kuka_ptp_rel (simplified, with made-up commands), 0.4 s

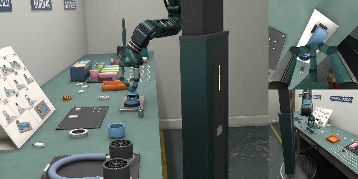R joints -88 -38 128 -36 -69 -116, 148 121 65, 1 2 -100, -86 -51 -2, 0, tips 0 -6 152, 6 4 151, -6 3 152. Torso joints 764. Base. Camera -669 1327 379, 54 -81 -21, -84 -55 -5

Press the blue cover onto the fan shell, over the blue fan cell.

PTP_REL {A1 2.88, A2 0.67, A3 0.68, A4 2.49, A5 -0.22, A6 -3.96}
SET_thumb({thumb_x 0.0, thumb_y -21.0, thumb_z 10.1})
SET_index({index_x 19.7, index_y 10.8, index_z 13.7})
SET_middle({middle_x -21.5, middle_y 12.2, middle_z 14.7})
